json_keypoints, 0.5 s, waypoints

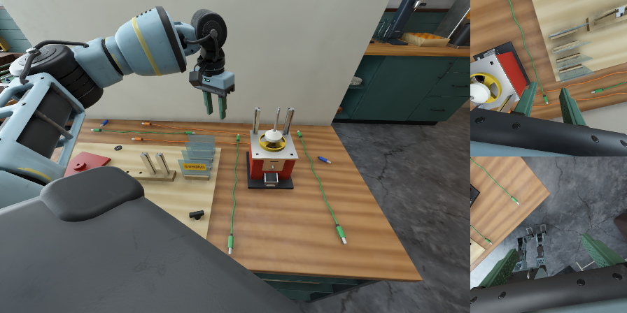R 379 -280 405, -1 1 -100, 0 -100 -1, 110. L 524 345 240, 1 0 -100, 2 100 0, 40. Base. Head 32 45. Camera 155 43 520, 60 37 -71, 53 -85 0
{"right": {"points": [379.6, -281.3, 525.2, 378.3, -215.5, 405.6, 378.7, -345.5, 404.8]}, "left": {"points": [522.6, 344.6, 359.6, 524.1, 374.4, 239.6, 522.9, 314.7, 239.6]}, "base": [0.0, 0.0, 0.000], "head": [0.560, 0.789]}

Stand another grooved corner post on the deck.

{"right": {"points": [379.4, -281.3, 525.4, 378.1, -215.6, 405.8, 378.6, -345.6, 405.0]}, "left": {"points": [425.9, 432.0, 320.8, 441.6, 456.9, 200.7, 409.9, 406.3, 200.9]}, "base": [0.1, -0.1, 0.000]}
